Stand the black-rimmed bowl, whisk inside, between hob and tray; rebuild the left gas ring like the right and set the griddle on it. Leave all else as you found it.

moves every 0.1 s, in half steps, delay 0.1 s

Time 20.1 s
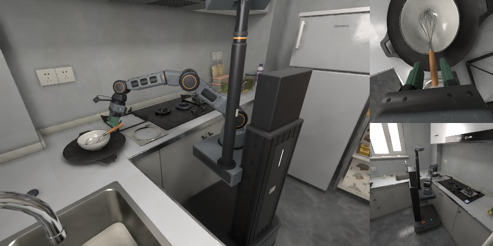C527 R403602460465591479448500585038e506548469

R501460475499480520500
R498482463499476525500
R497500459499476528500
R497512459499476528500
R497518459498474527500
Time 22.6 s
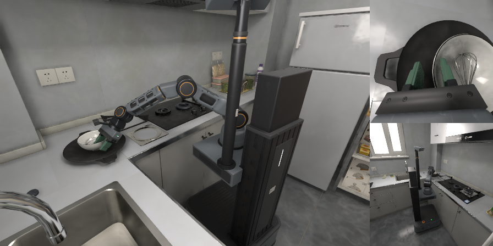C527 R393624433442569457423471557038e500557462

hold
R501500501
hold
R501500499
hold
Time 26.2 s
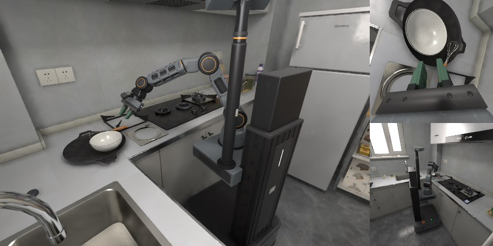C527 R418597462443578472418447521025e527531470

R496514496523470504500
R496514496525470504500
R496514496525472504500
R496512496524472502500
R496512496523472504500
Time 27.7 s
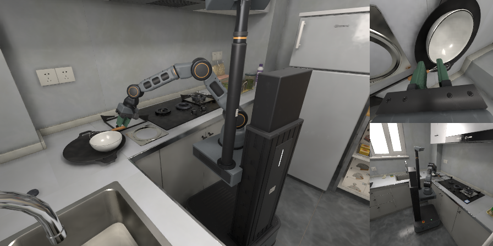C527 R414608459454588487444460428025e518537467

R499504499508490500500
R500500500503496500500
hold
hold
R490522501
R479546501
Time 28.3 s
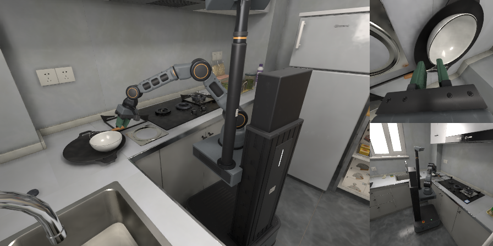C527 R413608459454588488447462424025e516538467

R472562499
R473560498
R476552495
R482542495
R489524497
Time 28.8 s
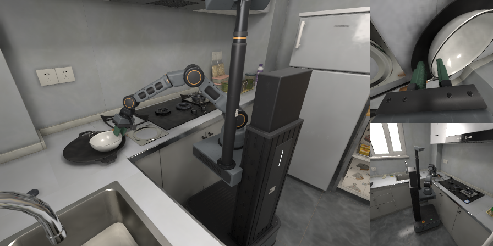C527 R407623458455588488447463424025e508546466

hold
hold
R501498501500500500475
hold
hold
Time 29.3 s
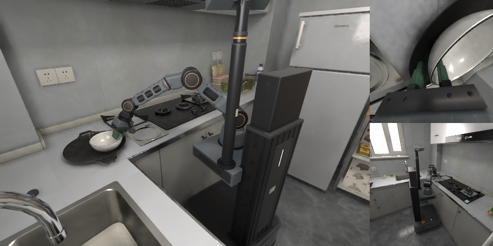C527 R406625458455588488447463424022e507547466

hold
hold
hold
hold
hold
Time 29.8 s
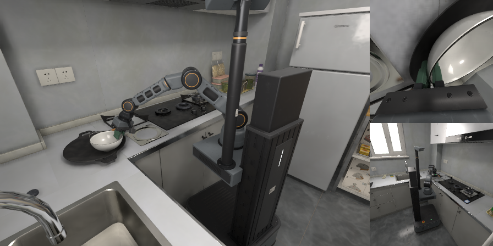C527 R406625458455589488447463423008e507547466

hold
hold
R500496500
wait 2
R503480500
R507466502
R510458502
R508462503499500501500
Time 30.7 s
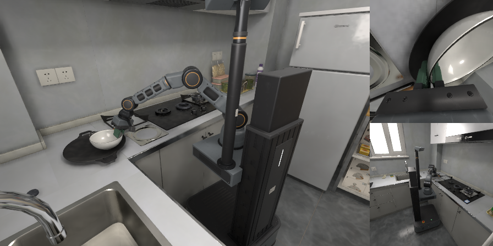C527 R407621458455588488447463423008e509545466

R504474502
hold
hold
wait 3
R501498499499500501500
hold
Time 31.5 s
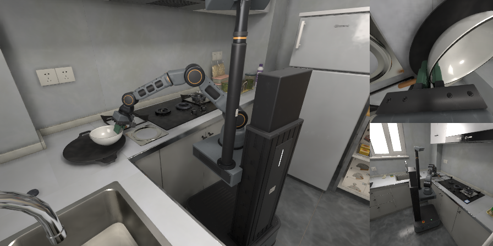C527 R407617459455588488447463424008e510543466

hold
R501498501
hold
R511488512499504501500
R529468528499510501500
R549448550499518501500
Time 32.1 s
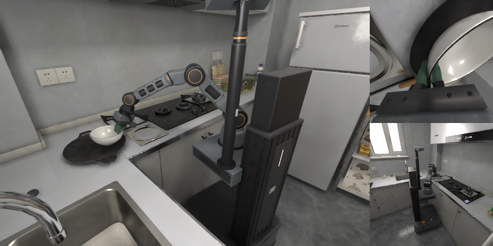C527 R409616460454588489446463425008e513541467

R564438563499522501500
R572438575499526499500
R578442578499528499500
R579450579500528500500
R582458582500528500500
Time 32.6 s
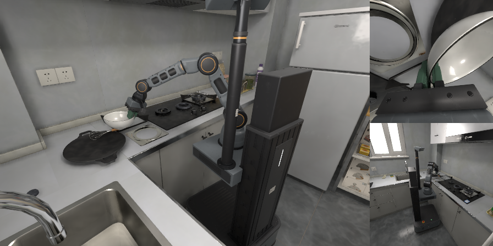C527 R427601478453588499431462438008e533528471

R585464585500530500500
R586468586500530500500
R588474585500530500500
R586480586499530499500
R586484586499530499500
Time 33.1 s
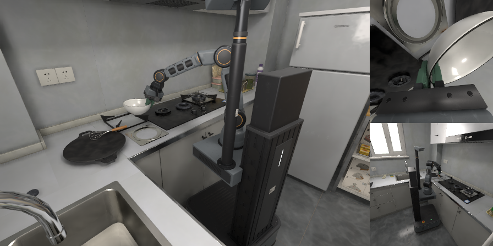C527 R449593500454588511417462458008e552522472

R588488588500532500500
R589490586500532500500
R588492588500532500500
R588494588500530500500
R590498588500530500500
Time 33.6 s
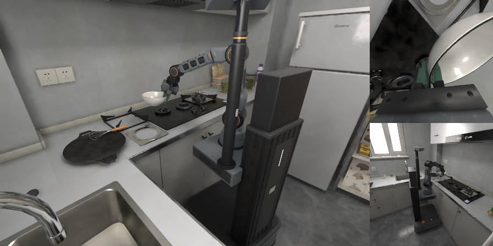C527 R472590522459588523409462483008e563521469

R590498588500532500500
R588498588501532501500
R588500588500532500500
R589500586500530500500
R590498588501530499500
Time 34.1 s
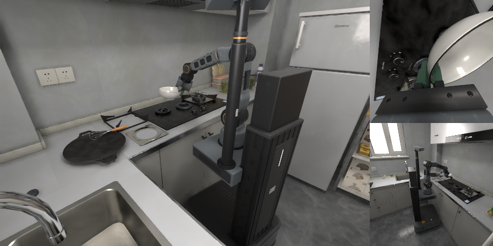C527 R495590545467589533408462509008e566521468

R590498588501532499500
R589498589500532500500
R588498588501532501500
R590500588501532501500
R590500588503530500500
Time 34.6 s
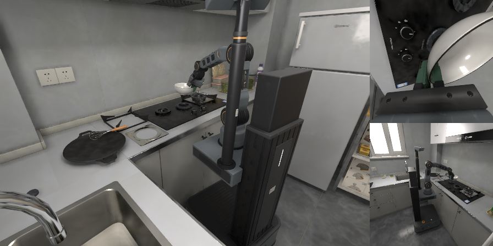C527 R518590568478589541414463534008e563521474

R590500588500530500500
R590500588500532500500
R589502586503532500500
R589506586503530500500
R590508588501530501500
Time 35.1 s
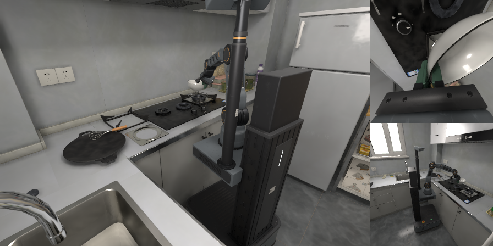C527 R542591590490589545426463557008e562524488

R590510588500530500500
R591514585501530499500
R591520585503532500500
R588526585503530500500
R586530584503530500500
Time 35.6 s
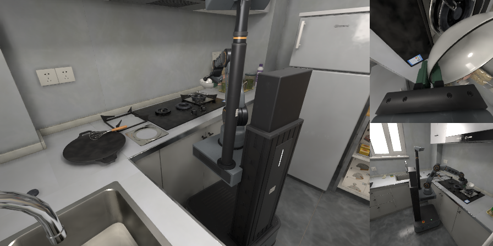C527 R566595612503589546445463575008e565532508

R585536582501530499500
R584542581500528500500
R582550579503528500500
R581556575503526500500
R573562569503524500500
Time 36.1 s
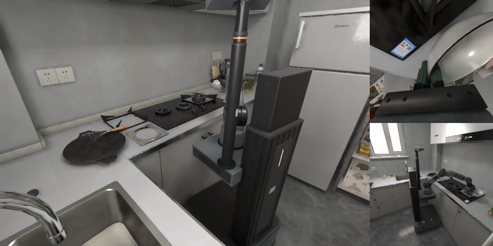C527 R587606632515589543466464587008e572551529

R563566562503522500500
R548566545503518500500
R527562526
R511552512
R501538504
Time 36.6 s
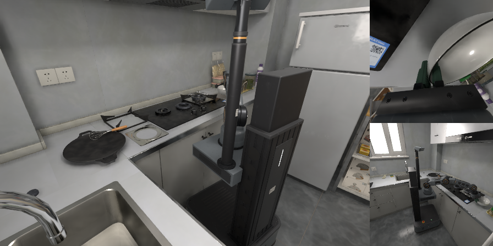C527 R600623644521589541479464591008e576570540

R501524501
hold
hold
R500506500501500499520
hold
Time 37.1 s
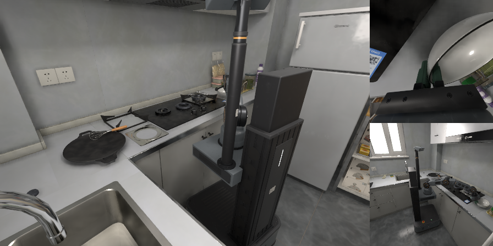C527 R600627644521588542478463590008e576570540

hold
hold
hold
hold
hold
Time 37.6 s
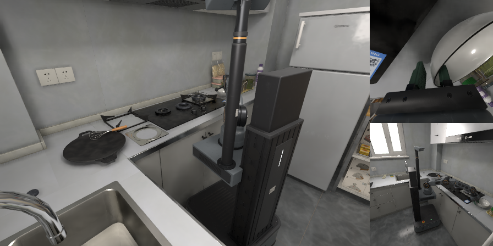C527 R600627644522588542478462590028e576570540

hold
R495476491
R489454483
R482440475500500500503
R476448468497500500500
R452460455494498505500
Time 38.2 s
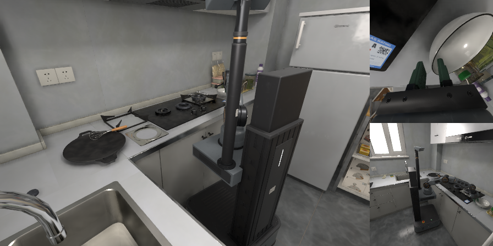C527 R597617639522588542478463590028e574560535

R427472440491494511500
R413482431488492514500
R409488429487492512500
R408492428487492512500
R406494426488492514500
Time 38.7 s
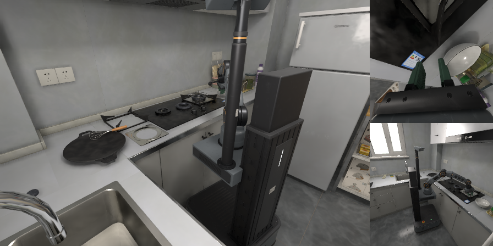C527 R575612622510593535476468592031e567543523

R406496426488492514500
R406496429488492514500
R406496429487492515500
R406496426487492515500
R408498428487492512500
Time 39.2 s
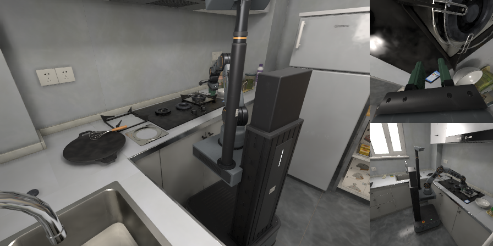C527 R551611603496597526473474593031e561534511

R408498428487492512500
R405498427488492514500
R406498426488492514500
R406498426488492514500
R406498429487492515500
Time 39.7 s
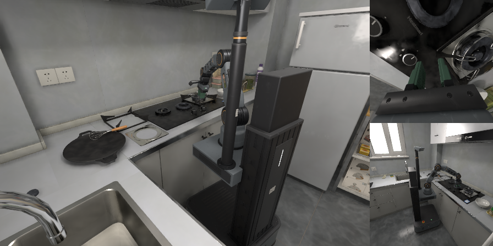C527 R527610584484598515469480593031e556529501

R406498429488492514500
R406498429488492514500
R406496426488492514500
R406498426488492514500
R408498428488492514500
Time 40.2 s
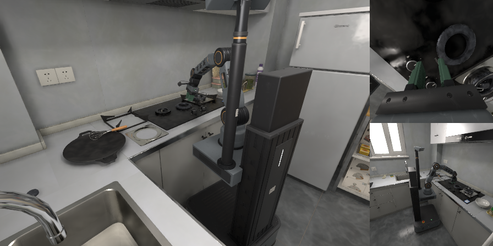C527 R502609565472596504465486592031e552527494

R406496429487492515500
R406496429487492515500
R405496427488492514500
R406498426488492514500
R406498429488492514500
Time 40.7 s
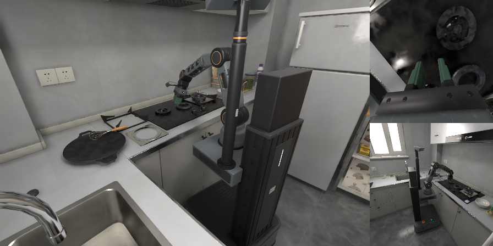C527 R478609546461592492460491591031e547527490

R406496429488492514500
R405496427488492514500
R406496426488492514500
R408498428488492514500
R408498428488492514500
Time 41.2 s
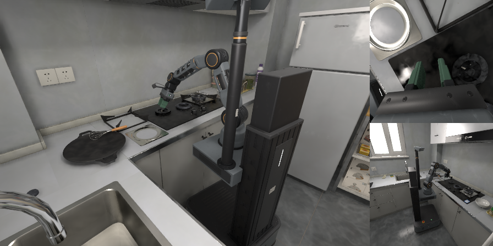C527 R454608527452586481454495589031e539529489

R405498427487492515500
R405498427487492515500
R406500429488492514500
R408500428488492514500
R408502428488492514500
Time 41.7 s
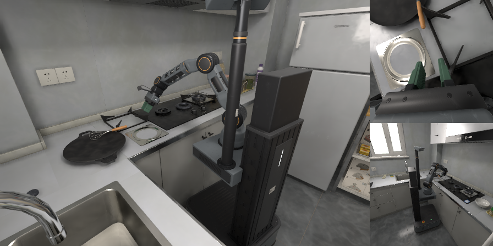C527 R430608509445577468448498586031e527534488

R406504429488492514500
R408504430488494514500
R420504438490494512500
R437504450491494511500
R463504472
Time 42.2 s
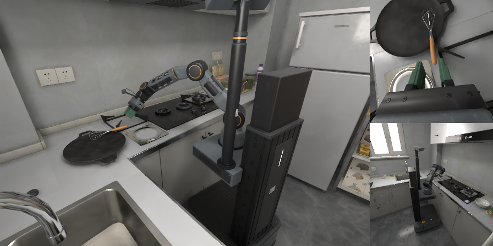C527 R409609492440568458443500582031e514543486

R485502490
hold
hold
hold
hold
R494522500500502500497
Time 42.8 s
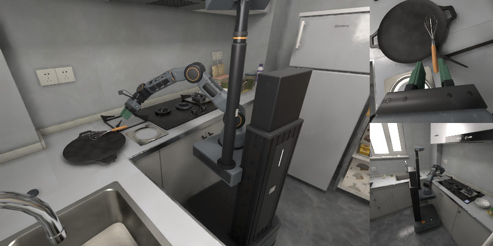C527 R407609491439567457443500582031e513544486

R489544500
R485558498
R485556495
R487550495
R490542495
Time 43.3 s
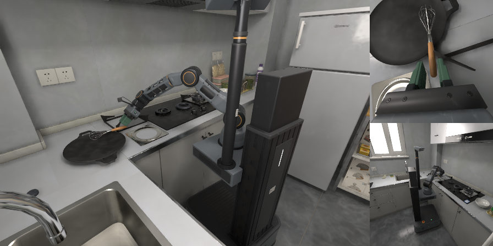C527 R404622490439567458444501583028e507551487

R494524497
hold
hold
R501498501501502501472
hold
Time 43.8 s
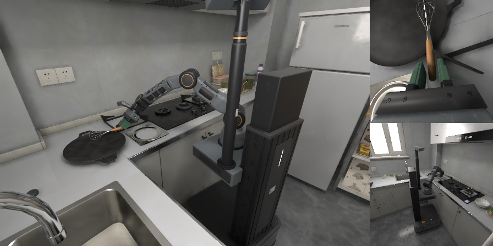C527 R403625489438567459444500583028e506552487

R500500500500500500500
hold
hold
hold
hold
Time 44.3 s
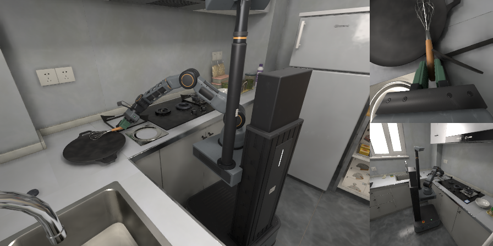C527 R403626489438567459444500583017e506552487

hold
R507486490
R518472484
R526458487
R528454495
R528454501
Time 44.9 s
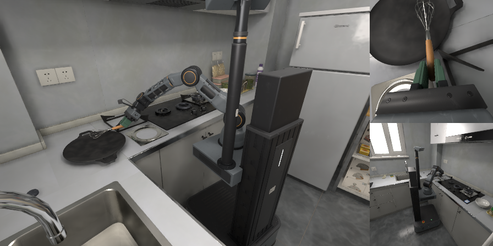C527 R407619487438567459444500583017e511545485

R527458502
R515476502
hold
R500500500
hold
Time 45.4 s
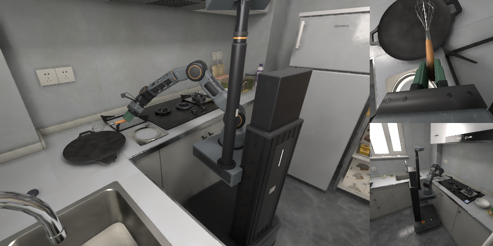C527 R411613487438567459444500583017e515542484

R504496504
R525490521499506499500
R550482538499514499500
R573474552499520496500
R583474559497522494500
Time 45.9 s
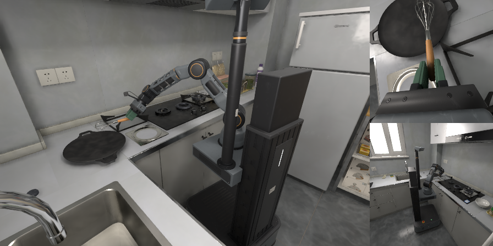C527 R418610493436567462450501586017e523536485

R588476565497524494500
R590478567499524496500
R590480567499524493500
R590482567499524493500
R591486568499524493500
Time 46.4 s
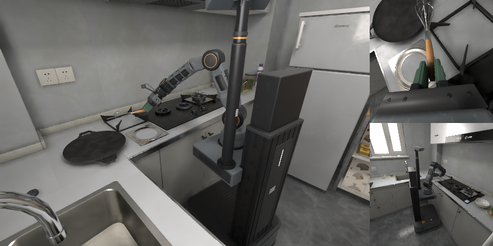C527 R441604510433570475470505595017e541527483

R591486568499526496500
R591488568497526494500
R593490567499524493500
R593490567499524493500
R593490567499524493500
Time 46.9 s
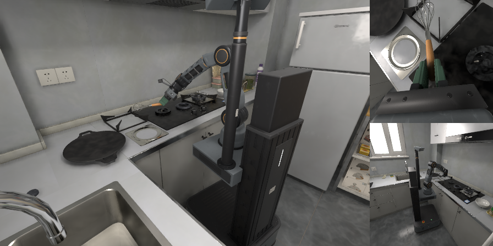C527 R465600527432573490492507599017e554523480

R591490568497526494500
R591492568499526496500
R592492570500526494500
R592492570499524493500
R592492570499524493500
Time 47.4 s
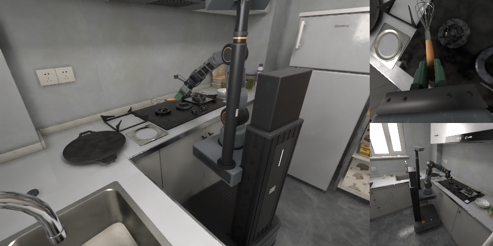C527 R490597545434575504515508599017e561521477

R592492570497526494500
R594492568497526494500
R594492568499526493500
R594492568499524493500
R592492570497524494500
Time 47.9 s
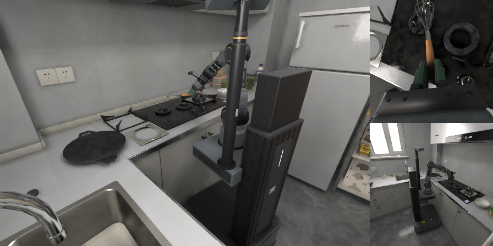C527 R514595562441579517537509592017e563522479

R594492571499526496500
R595492570500526494500
R594492568499526493500
R595492570499526493500
R594492568500526494500
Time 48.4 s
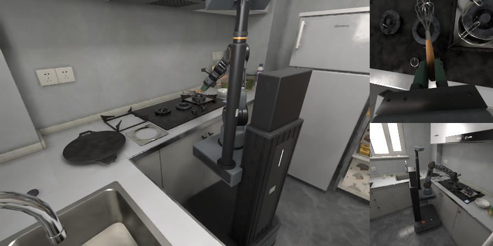C527 R539593580449582528557508582017e566523487

R595494570499526496500
R595496570497526494500
R595496570497524494500
R595496567499524493500
R597498568499526493500
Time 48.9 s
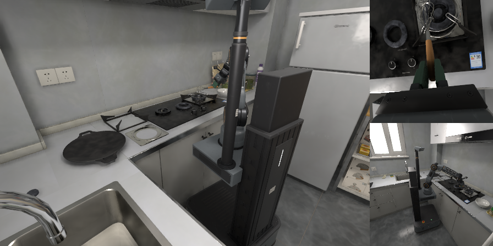C527 R563591597460584536574506567017e571527499

R597500568500526494500
R597502568500526494500
R597504568499526496500
R597506568497526494500
R595512567499526493500
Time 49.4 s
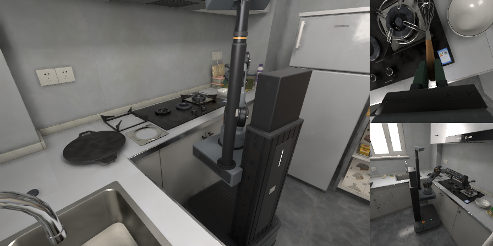C527 R589592614473586543588504548017e579537514

R590518564500524494500
R565532552502518496500
R540546537500512497500
R516556523
R504562516
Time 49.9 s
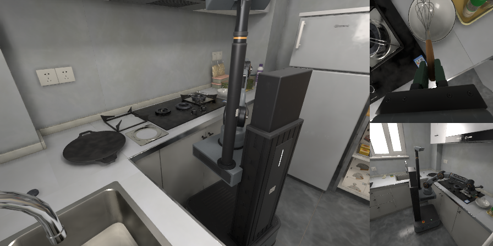C527 R605600627483588545594500533017e585549525

R497562511
R494556508
R497534506
hold
hold
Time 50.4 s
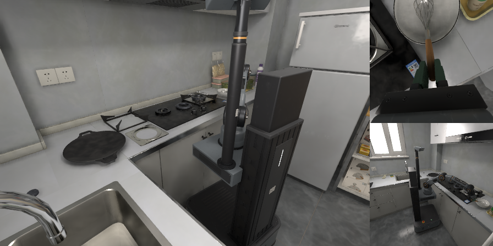C527 R605612629484587546594500533016e586552527

hold
hold
R500500500500500500522
hold
hold
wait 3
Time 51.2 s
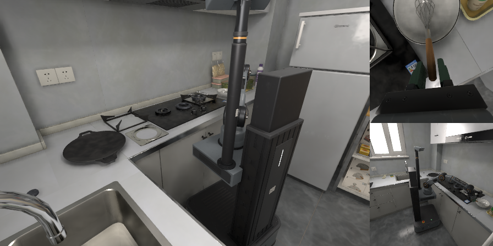C527 R605612629484587546594500533037e586552527

hold
hold
R502478493
R503456486
R504446477
